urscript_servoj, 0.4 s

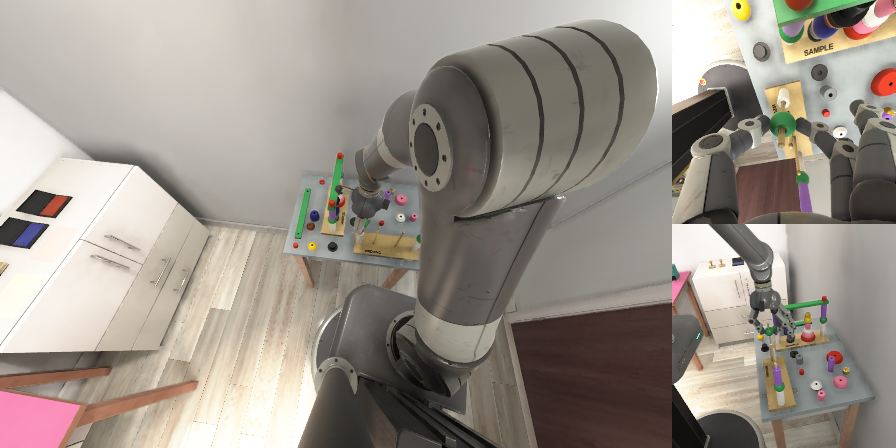R joints -54 17 -25 130 0 42 16, 395 203 188, -1 -2 -100, 99 -10 -1, 31, tips 0 -30 175, 30 95 176, 0 24 178, -30 94 177. Torso joints 770. Camera 2 177 870, 46 15 -88, 31 -95 0
servoj([-0.9445, 0.2978, -0.4286, 2.2701, 0.0075, 0.7269, 0.2870])
rq_move(203)
set_thumb([0.000, -0.030, 0.175])
set_index([0.030, 0.095, 0.176])
set_middle([0.000, 0.024, 0.178])
set_ring([-0.030, 0.094, 0.177])
set_torso([0.770])

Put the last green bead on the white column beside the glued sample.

servoj([-0.8707, 0.4300, -0.3491, 2.2898, 0.1615, 0.5499, 0.2428])
rq_move(227)
set_thumb([0.000, -0.027, 0.174])
set_index([0.030, 0.094, 0.176])
set_middle([0.000, 0.020, 0.177])
